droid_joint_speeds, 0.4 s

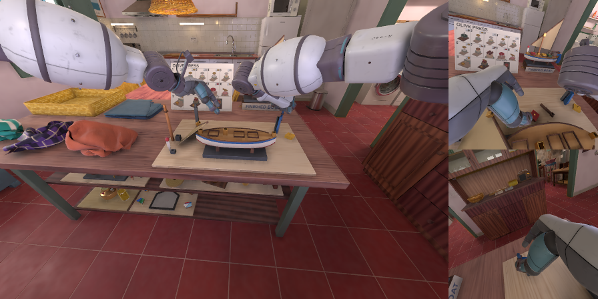R joints 146 17 -120 73 -108 107 7, 949 -215 145, 63 -37 -69, -54 -84 -5, 22, tips 22 28 153, 22 87 155, 9 54 93. L joints -16 138 47 102 91 -18 84, 862 82 178, 6 -67 -74, -100 -9 0, 31, tips 22 -22 153, 22 -93 154, 8 -54 93. Torso joints 269. Base. Camera 267 6 411, 79 6 -61, 7 -100 0

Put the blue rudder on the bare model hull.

[-0.06, -0.03, -0.03, -0.11, -0.04, -0.05, -0.05, 0.90, 0.000, 0.010, 0.000, 0.004, -0.018, 0.000, 0.000, 0.000, 0.000, 0.01, 0.00, 0.00, 0.01, -0.01, 0.00, 0.01, 0.74, 0.000, 0.000, 0.000, 0.000, 0.000, 0.000, 0.000, 0.000, 0.000, 0.000, 0.000, 0.000, 0.000]
